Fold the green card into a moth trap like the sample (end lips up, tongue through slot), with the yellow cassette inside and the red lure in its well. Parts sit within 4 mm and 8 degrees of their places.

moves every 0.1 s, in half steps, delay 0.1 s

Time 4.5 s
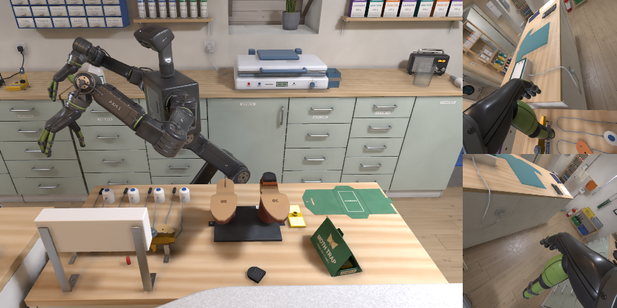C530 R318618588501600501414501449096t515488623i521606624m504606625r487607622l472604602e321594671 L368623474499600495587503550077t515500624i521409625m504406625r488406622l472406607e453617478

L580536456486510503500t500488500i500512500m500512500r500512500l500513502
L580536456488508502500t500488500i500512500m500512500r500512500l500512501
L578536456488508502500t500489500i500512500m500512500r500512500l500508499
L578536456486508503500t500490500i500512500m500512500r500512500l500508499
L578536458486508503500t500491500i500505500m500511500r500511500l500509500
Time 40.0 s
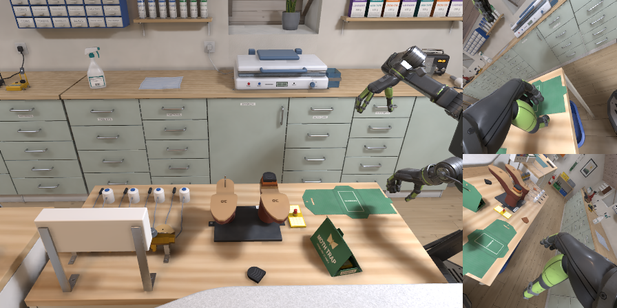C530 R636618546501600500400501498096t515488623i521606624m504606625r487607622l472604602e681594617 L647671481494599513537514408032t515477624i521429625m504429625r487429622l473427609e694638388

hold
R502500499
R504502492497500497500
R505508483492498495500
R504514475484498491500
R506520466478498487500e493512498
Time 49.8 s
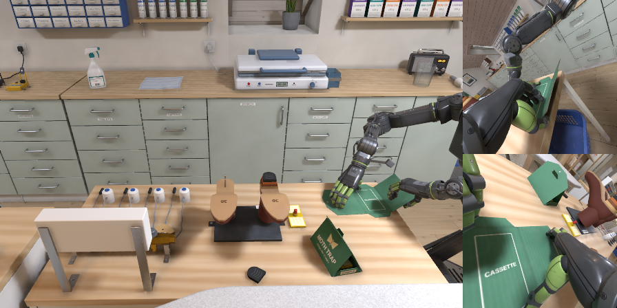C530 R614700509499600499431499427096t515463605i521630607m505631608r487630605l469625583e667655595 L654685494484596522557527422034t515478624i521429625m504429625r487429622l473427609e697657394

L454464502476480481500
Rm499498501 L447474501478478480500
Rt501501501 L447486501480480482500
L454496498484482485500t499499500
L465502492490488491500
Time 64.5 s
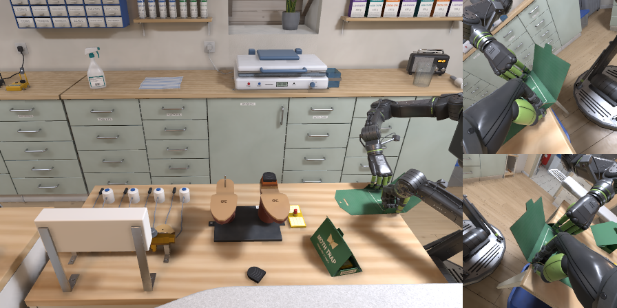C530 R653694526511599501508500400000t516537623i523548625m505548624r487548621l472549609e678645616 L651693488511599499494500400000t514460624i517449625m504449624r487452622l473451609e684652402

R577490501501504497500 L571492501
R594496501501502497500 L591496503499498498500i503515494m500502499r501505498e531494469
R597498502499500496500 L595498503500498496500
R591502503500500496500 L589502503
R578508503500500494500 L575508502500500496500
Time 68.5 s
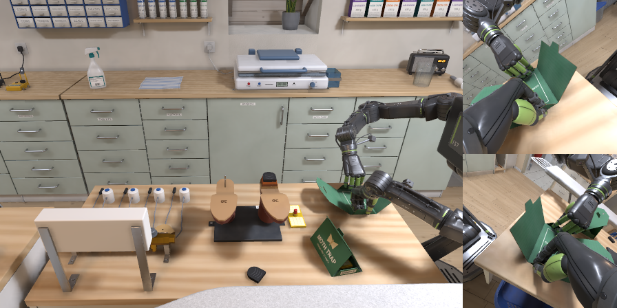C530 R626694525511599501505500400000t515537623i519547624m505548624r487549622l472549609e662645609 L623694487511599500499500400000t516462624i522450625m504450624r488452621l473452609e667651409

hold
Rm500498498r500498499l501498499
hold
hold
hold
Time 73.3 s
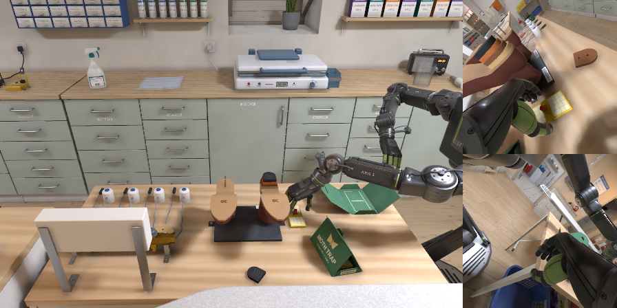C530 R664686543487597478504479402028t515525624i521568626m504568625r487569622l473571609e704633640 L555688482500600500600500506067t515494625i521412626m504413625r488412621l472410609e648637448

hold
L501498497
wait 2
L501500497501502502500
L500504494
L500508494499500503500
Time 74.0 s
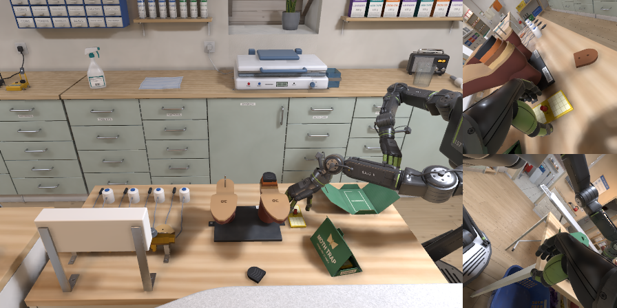C530 R664686543487597478504479402028t515525624i521568626m504568625r487569622l473571609e705633640 L555688482499600500600501505067t515494625i521412626m504413625r488412621l472410609e648637448

L500508496
L502508499
L502508499
L502508499
L502508499
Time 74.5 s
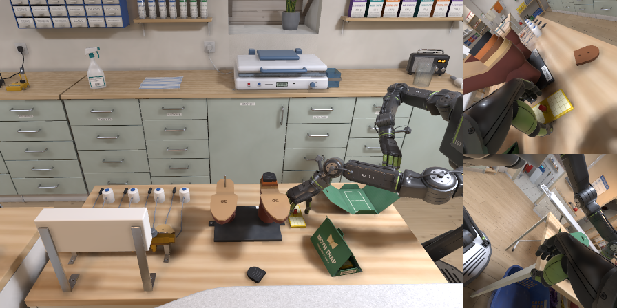C530 R664686543487597478504479402028t515525624i521568626m504568625r487569622l473571609e705633640 L555692481498600499600502505067t515494625i521412626m504413625r488412621l472410609e649639448

L504508499
L504508499
L501506497
L501506497
L502506499
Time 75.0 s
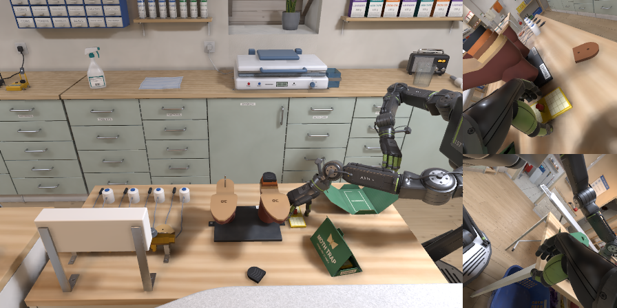C530 R664686543487597478504479402028t515525624i521568626m504568625r487569622l473571609e704633640 L555694481498600499600502505067t515494625i521412626m504413625r488412621l472410609e649640449

L502508499
L504498499
hold
hold
hold
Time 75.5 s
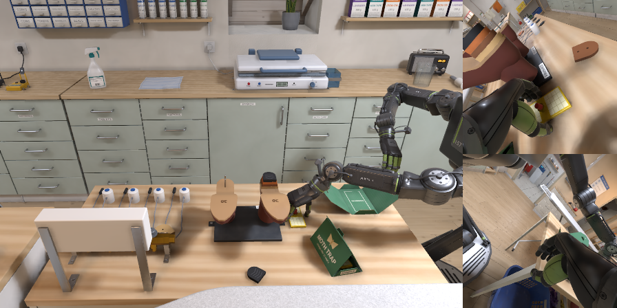C530 R664686543488597478504479402028t515525624i521568626m504568625r487569622l473571609e704633640 L555695481499600499600501505067t515494625i521412626m504413625r488412621l472410609e649640449

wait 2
L500498500503502501500t500494500i500507500m500505500r500505500l500506500
L500500500t500490500i500510500l500510500
Li500504500m500505500r500505500l500504500
Lt500496500i500504500m500505500r500505500l500503500
Lt500500499i500502500m500501500r500507500l500504500
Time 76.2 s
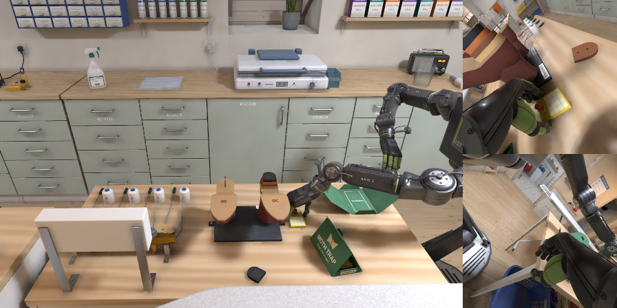C530 R665686543487597478504479402028t515525624i521568626m504568625r487569622l473571609e704633640 L555695482498600501600502504055t515489625i521419626m504418625r488417621l472417609e649640449

Lt501495499i500505499m500501499
Lt501488499i500506499m500502499
L502500499t501485499i500506499r500501500
Lt501483499i500508500m500504500l500501500
Ll500503500
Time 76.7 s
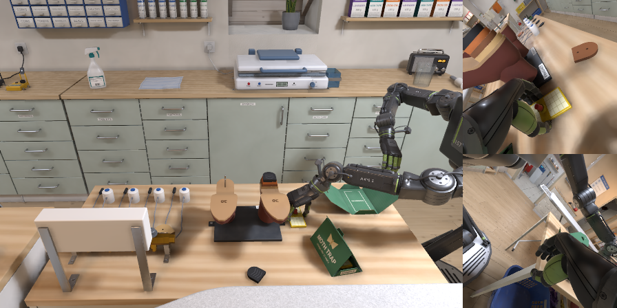C530 R665686543487597478504479402028t515525624i521568626m504568625r487569622l473571609e704633640 L555695482498600500600502504052t515488624i521421625m504420625r488422621l472422609e649640449

Li500509499
Lt501485498m500504499r500502500
Lt501486498
Li499508499
L501496497t500487499m500503500
L501478497i500507499
L504454499
L516436503
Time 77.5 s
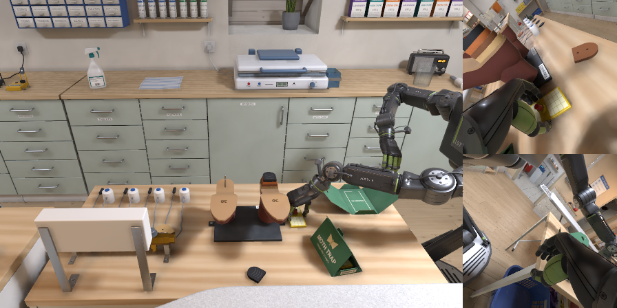C530 R664686543488597478504479402028t515525624i521568626m504568625r487569622l473571609e704633640 L554693481499600500600501504052t515488624i521421625m504421625r488422622l472425609e649640449

L531430508
L549430516t501488499
L566434522
L581444528e508486452
L588456529499500498500
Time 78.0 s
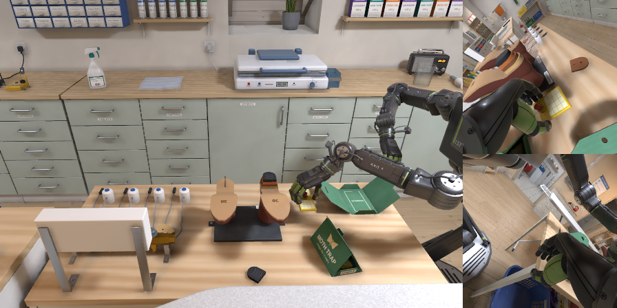C530 R665686543487597478504479402028t515525624i521568626m504568625r487569622l473571609e705633640 L566674486497600501600503504052t515487624i521421625m504421625r488423622l472425609e650635435

L593476532
L596494535
L596504535
L596510535e505512492
L594524534499500496500
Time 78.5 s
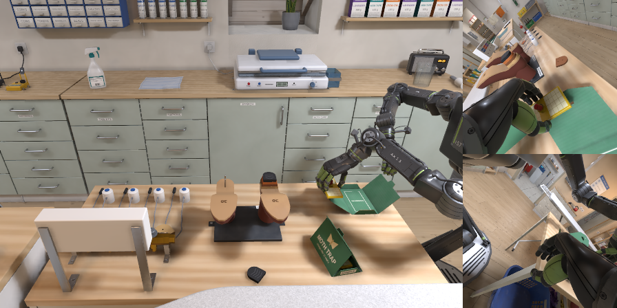C530 R664686543487597478504479402028t515525624i521568626m504568625r487569622l473571609e704633640 L592671495498600500600502504052t515487624i521421625m504421625r488423622l472425609e653638428

L591536532
L589542533
L586540530
L569544524
L549550516e506526511
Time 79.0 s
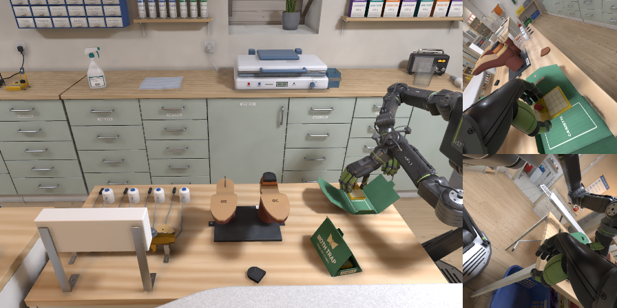C530 R665686543487597478504479402028t515525624i521568626m504568625r487569622l473571609e704633640 L616681504499600500600501504052t515487624i521421625m504421625r488423622l472425609e654647430

L526548507
L509540501
L502524499
hold
hold
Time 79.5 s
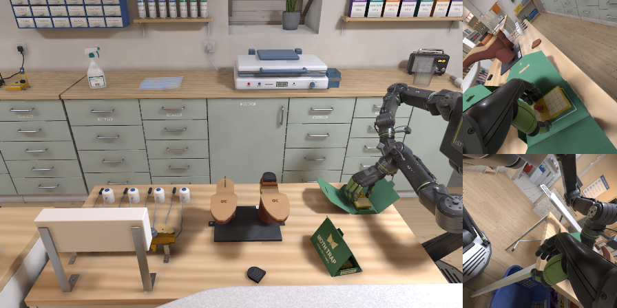C530 R664686543487597478504479402028t515525624i521568626m504568625r487569622l473571609e704633640 L620691506499600500600501504052t515487624i521421625m504421625r488423622l472425609e656651431

hold
hold
L501500497498500501500
L501502497494500500500
L502504499494502500500
L502506499496502501500
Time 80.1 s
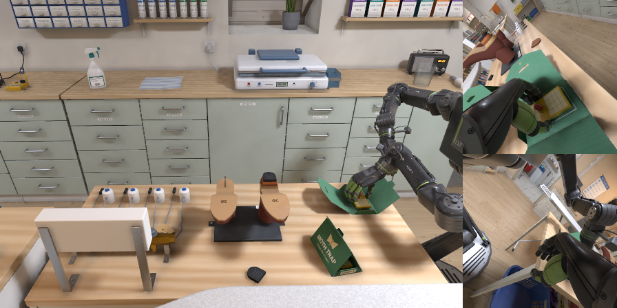C530 R664686543487597478504479402028t515525624i521568626m504568625r487569622l473571609e704633640 L620692506499600497600501504052t515487624i521421625m504421625r488423622l472425609e656650432

L502508499
L502508499
L501506497
L501504497
L501504497
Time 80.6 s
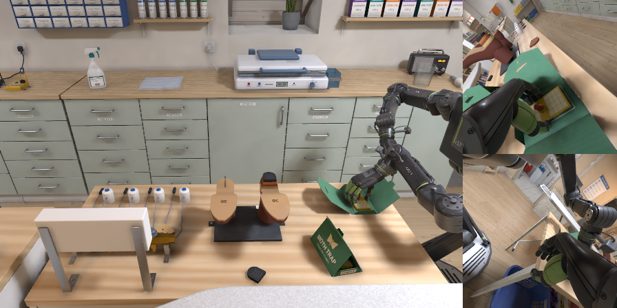C530 R664686543487597478504479402028t515525624i521568626m504568625r487569622l473571609e704633640 L620694506499600496600501503052t515488624i521421625m504421625r488423622l472425609e656652432

L502498499
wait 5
Lt500490499i499506500m501504499
Lt500495500i500503500m500502500
Lt500501500i500499500m500499500r500499500
Lt500503500i500498500m500497500r500497500l500497500
Lt500504500i500496500m500495500r500495500l500495500
Lt500506500i500493500m500493500r500490500l500486500
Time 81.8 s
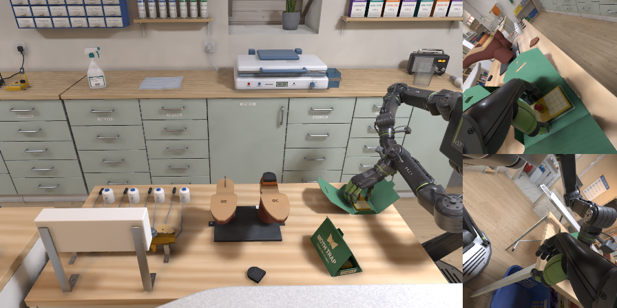C530 R664686543487597478504479402028t515525624i521568626m504568625r487569622l473571609e704633640 L620694506499600496600501503057t515490625i521419626m504418625r488420622l472422609e656652432

Lt500506500
Lt500503500
Lt501500500
L503496497t500499500
Lt500499500
L501488497
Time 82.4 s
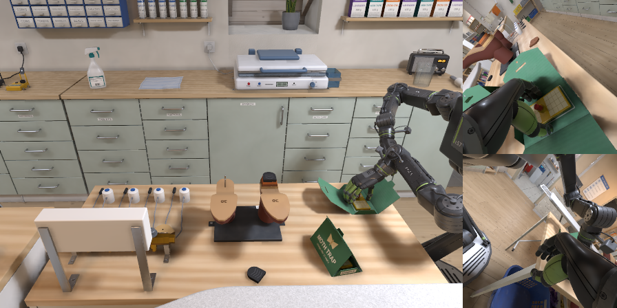C530 R664686543487597478504479402028t515525624i521568626m504568625r487569622l473571609e704633640 L620694506499600496600501503067t515495625i521413625m504412626r488412622l472410609e656652432

L502480499
L502468499
L502458499
L502466499
hold
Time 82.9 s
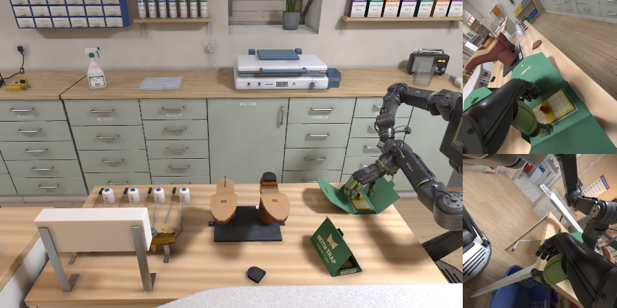C530 R664686543487597478504479402028t515525624i521568626m504568625r487569622l473571609e704633640 L620687506499600496600502503067t515494625i521413625m504412626r488412622l472410609e654648432

hold
L501498497
hold
R502498493 L497494497t500492500i500508500m500508500r500508500l500507500
R502500478 L482478498503506497500t500489500i500512500m500512500r500512500l500511500
R503502463 L466462495504512494500t500489500i500512500m500512500r500512500l500510500
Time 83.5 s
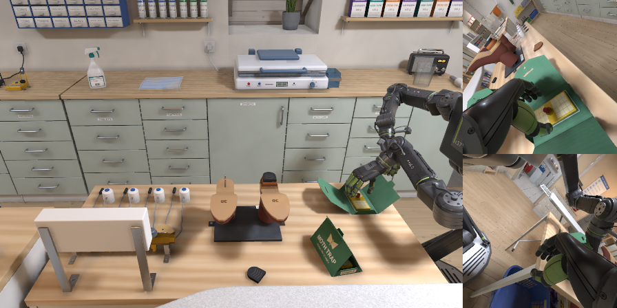C530 R665687541487597478504479402028t515525624i521568626m504568625r487569622l473571609e703634639 L618685506500600496600500502054t515488625i521420626m504419626r488419622l473418610e654647432

R504504454 L453452494504516492500t500490500i500512500m500513500r500512500l500510500
R504504454 L440450494505516490500t500490500i500506500m500506500r500505500l500506500
R504502454501502502500 L430452494504512488500t500492500i500506500m500506500r500505500e486460509
R505502456 L424460496501508487500t500498499m500502499r500503500l500504500e483458523
R505504456 L418466496501504485500t500499500i500502500m500502500r500501500l500501500
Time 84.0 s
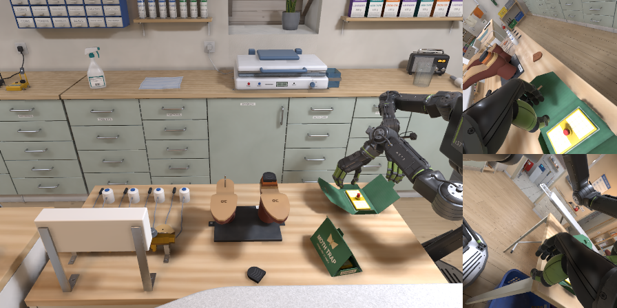C530 R665688530487597479504479402028t515525624i521568626m504568625r487569622l473571609e694641635 L603674505509600499599491490030t515476625i521431626m504431626r488430622l473427609e652640432

R503504456 L417478495498502484500t500497499i500502499r500502500l500503500
R499502458 L419492496499500485500t500500501i500501500m500501500l500501500
R494502466 L432510495500498487500t500497500i500502500
R489500481 L457528494498500490500t500499500i500499500
R486498492 L481536494498500494500t500499500
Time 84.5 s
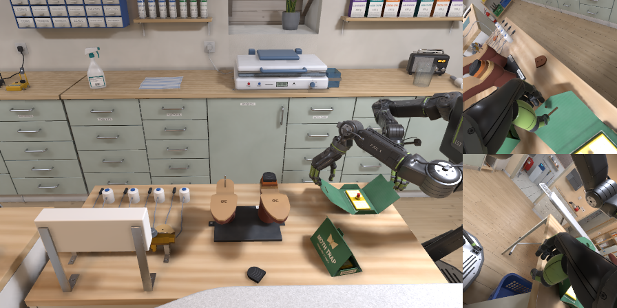C530 R664689520487597479504479402028t515525624i521568626m504568625r487569622l473571609e684650627 L583672504524597498596476489026t515474625i521434625m504433625r488432622l473430609e648632446

L501534497
L513524500
R502498499 L510512498
hold
hold
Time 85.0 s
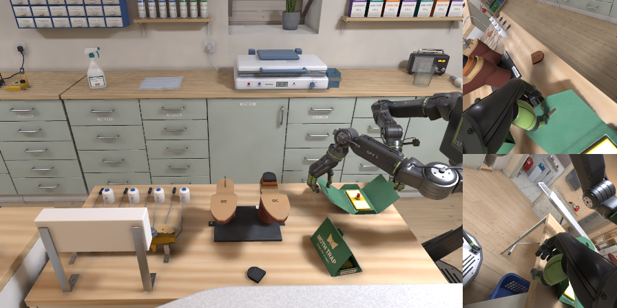C530 R662689520487597479504479402028t515525624i521568626m504568625r487569622l473571609e683650626 L583679504526597497596474489026t515474625i521433625m504433625r488432622l473430609e648635449

hold
hold
R492500496 L510490498t500494500i500504500m500505500r500505500l500505500
R485502495 L519482499502500499500
R486496497 L523474500t500494500i500504500m500505500r500505500l500505500
R489488498 L527468498t500495500i500504500m500505500r500505500l500506500
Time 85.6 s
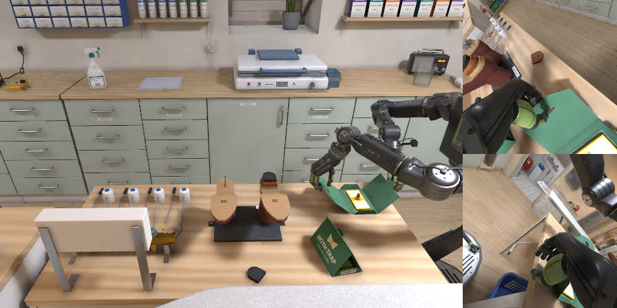C530 R660690519487597479504479402028t515525624i521568626m504568625r487569622l473571609e682650625 L585677504526597498596474489017t515469625i521436625m504437625r488437622l473434610e648635447

R489486498498502501500 L534462500t500495500i500504500m500505500r500505500l500506500
R484486497495502504500 L540462500t500495500i500504500m500505500r500505500l500506500
R482486498494502507500 L547468500t500495500i500505500m500505500r500505500l500506500e501488478
R480488499495500504500 L549474501500500500500t500495500i500505500m500505500r500505500l500506500
R480490497495500504500 L547480500500500511500t500495500i500505500m500505500r500505500l500505500
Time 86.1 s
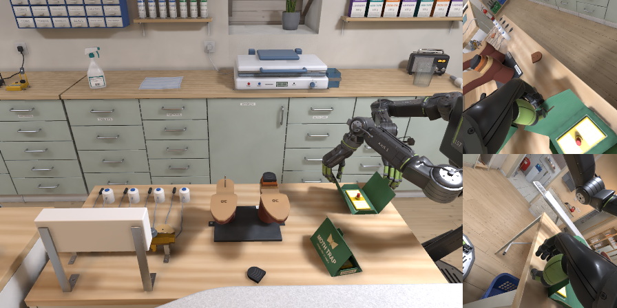C530 R655686519484596475503476403028t515525624i521568626m504568625r487569622l473571609e682649626 L597667505525597498596475489002t515461625i521443625m504445626r488445622l472444610e649632440

R482490496495502504500 L543486501501500519500i500505500m500505500r500504500
R484492497495502504500 L536494499503500518500t500498499i500501499m500501499r500504500l500503500
R483494500495502504500 L525498499504500516500t500493498i499502499m500501499
R477496502493502505500 L516502498502500510500t501489495i499504498m500501498
R470498500492502507500 L510504498500502506500t501487495i499506498m500503498r500502499
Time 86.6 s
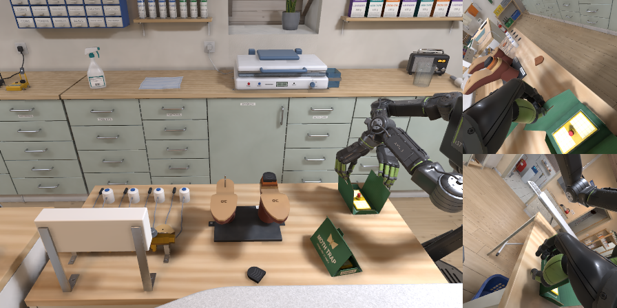C530 R649685519480593470503470405028t515525624i521568626m504568625r487569622l473571609e682649626 L604666505510600499599490489000t516458625i521444625m504447625r488450622l472448610e651635433

R465500502490502508500 L506504498t501489496i500506498r500503499
R463502503488502509500 L506504498501500502500
R462508508488504509500 L508504499501500504500t500490496
R464512507488504509500 L510504498500500506500t500489496
R469514507488504509500 L516504498500500511500
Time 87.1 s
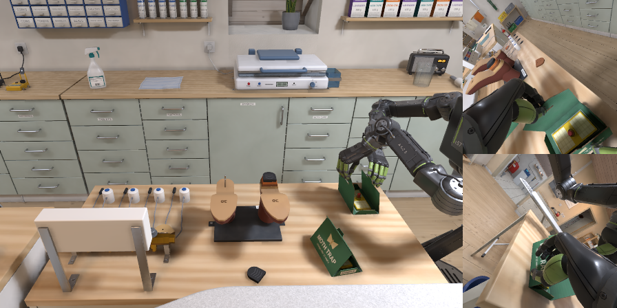C530 R638686520472588462503461408028t515525624i521568626m504568625r487569622l473571609e684650626 L605666505505600500599495488000t516458624i521445625m504447625r487450622l473449610e651636432

R472514506490504508500 L523504498501500515500
R479510506 L529506498503498518500
R485506501497502503500e497500499 L533506498502498523500
L533508498501500521500
R499500498500500500500 L527508498501500515500
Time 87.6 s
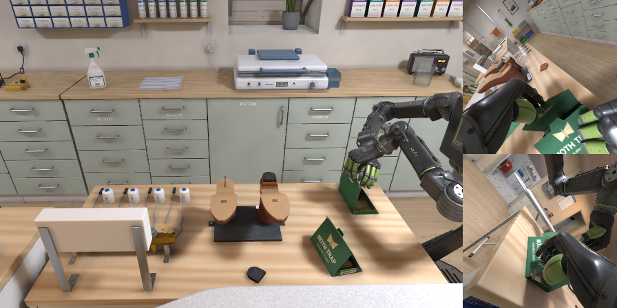C530 R632689522467584457503456410028t515525624i521568626m504568625r487569622l473571609e685652626 L612666506486599502598514489000t516458624i521445625m504447625r487450622l473449610e653639427

L516508498e503502490
L506506498501500502500
Rr500500499
hold
hold
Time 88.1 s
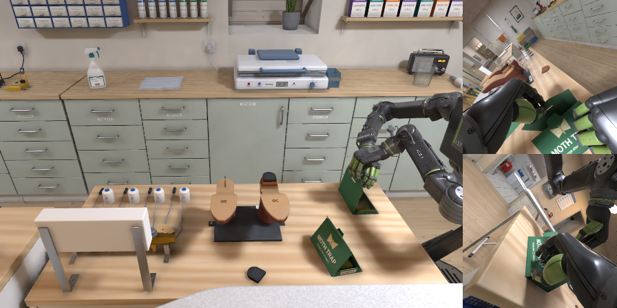C530 R632689522467584457503456410028t515525624i521568626m504568625r487569621l473571609e685652626 L614666506483598502598518489000t516458624i521445625m504447625r487450622l473449610e654639426

R502498499 Lm501502500r501503498
Rr500500501
L506504498500500500500
L512504498500500504500
R504498499 L519504499499500509500
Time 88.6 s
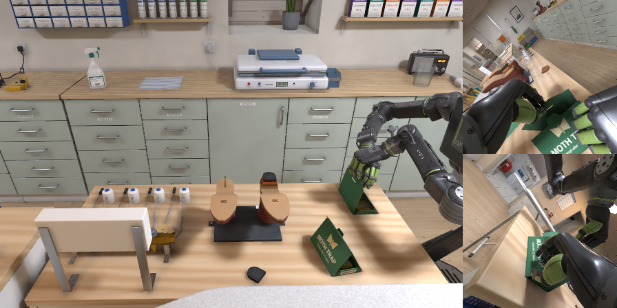C530 R632689522467584457503456410028t515525624i521568626m504568625r487569622l473571609e685652626 L615667506481598502597519488000t516458624i521445625m505447625r488450621l473449610e654639426

L521506499499500509500
R504498499 L519506499499498509500
L516506498499498509500
L516506498499500509500
L516506498499500509500
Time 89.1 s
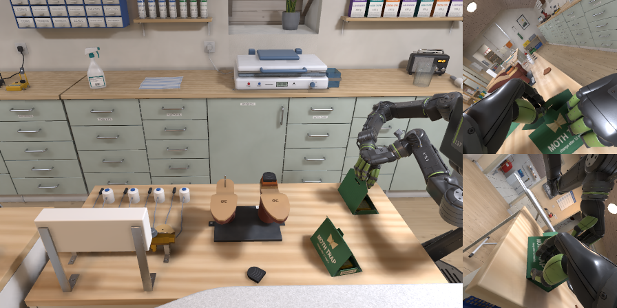C530 R633689522467584457503456410028t515525624i521568626m504568625r487569622l473571609e685652626 L619668506472596502595528489000t516458624i521445625m505447625r488451621l473449610e654641426

R504496499 L515506499499500509500
L513506500500500506500
R504496499 L515506499500500506500
R506496498 L515506499498500507500
L513506500498500507500
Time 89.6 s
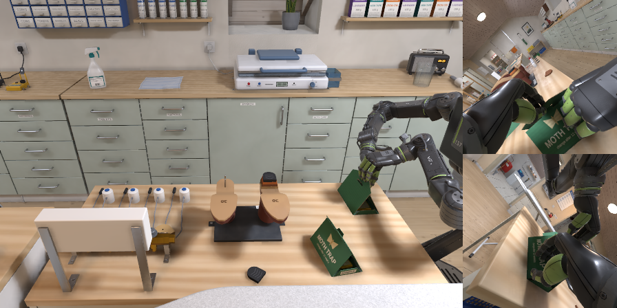C530 R633689522467584458503456410028t515525624i521568626m504568625r487569622l473571609e686652627 L623669506465594501593535488000t516458624i521445625m505447625r488451621l473449610e655643427

R506498498 L513506500500500506500t499490497i499507498r500501499
R506498498 L512506498500500506500
R506496498 L510506498500500506500
L508506499500500504500
L508506499
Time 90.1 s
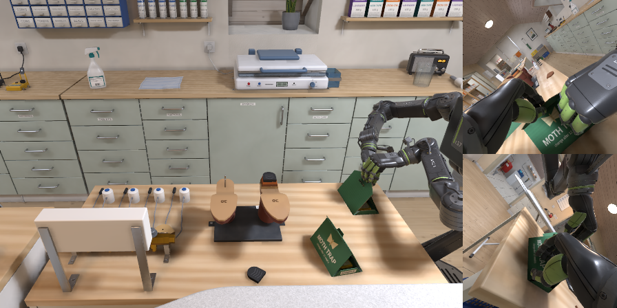C530 R634688522467584458503456410028t515525624i521568626m504568625r487569622l473571609e686651627 L625670506459591501591541488000t515457624i520444626m505446626r487450621l473449610e655645427

L506506500500500500500m500504498
hold
hold
R513496506 L504502499t500495498i500505498m500502499r500501500
R525492516 L502500499499500496500t500499500i500501500m500501500r500501500
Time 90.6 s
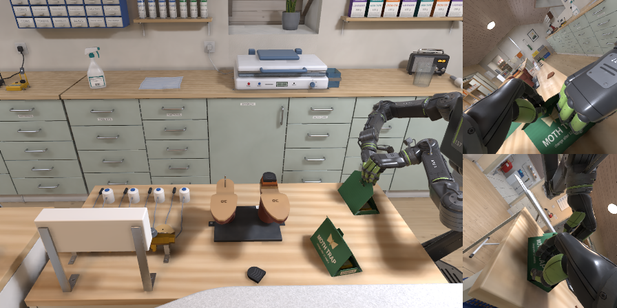C530 R634688522467584458503456410028t515525624i521568626m504568625r487569622l473571609e686651627 L625670506459591502590541489000t515457624i520444626m504446625r487450621l473449610e655645427

R529486527 L500498500499500496500t500502500i500498500m500498500r500498500l500498500
R528482536 Lt500504500i500496500m500496500r500496500l500496500
R519476553 L502498499t500510499i500490500m500490500r500489500l500489500
R511470569 L504492499t500522500i500485499m500480500r500479500l500478500
R504466575 L512476498i500486499m500484500r500483500l500480500e494484502
